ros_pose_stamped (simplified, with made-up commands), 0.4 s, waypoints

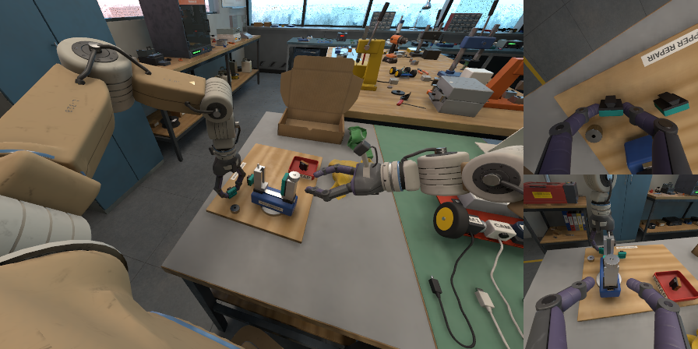R 462 136 166, -7 87 -50, 100 8 0, 46, tips 0 -32 145, 0 31 147. L 404 383 38, 0 0 -100, 98 -19 0, 29, tips 0 23 146, 0 -22 147. Base. Head 34 41. Camera 97 50 501, 62 42 -66, 57 -82 0
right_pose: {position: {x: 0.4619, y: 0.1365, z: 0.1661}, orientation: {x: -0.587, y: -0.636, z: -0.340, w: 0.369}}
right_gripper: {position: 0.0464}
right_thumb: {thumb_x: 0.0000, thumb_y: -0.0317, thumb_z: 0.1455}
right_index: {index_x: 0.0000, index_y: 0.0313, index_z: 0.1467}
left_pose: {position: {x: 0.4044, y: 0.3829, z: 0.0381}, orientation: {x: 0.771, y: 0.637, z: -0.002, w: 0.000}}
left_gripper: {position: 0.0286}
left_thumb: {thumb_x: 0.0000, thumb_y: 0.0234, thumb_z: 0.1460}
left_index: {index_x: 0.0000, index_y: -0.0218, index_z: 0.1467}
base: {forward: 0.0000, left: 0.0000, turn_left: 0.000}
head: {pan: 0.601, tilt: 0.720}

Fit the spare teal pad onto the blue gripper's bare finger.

right_pose: {position: {x: 0.4620, y: 0.1366, z: 0.1661}, orientation: {x: -0.586, y: -0.636, z: -0.340, w: 0.369}}
right_index: {index_x: 0.0000, index_y: 0.0311, index_z: 0.1467}
left_pose: {position: {x: 0.4044, y: 0.3823, z: 0.0437}, orientation: {x: 0.770, y: 0.637, z: -0.002, w: 0.000}}
left_gripper: {position: 0.0117}
left_thumb: {thumb_x: 0.0000, thumb_y: 0.0007, thumb_z: 0.1367}
left_index: {index_x: 0.0000, index_y: 0.0100, index_z: 0.1321}
base: {forward: 0.0002, left: 0.0000, turn_left: 0.000}
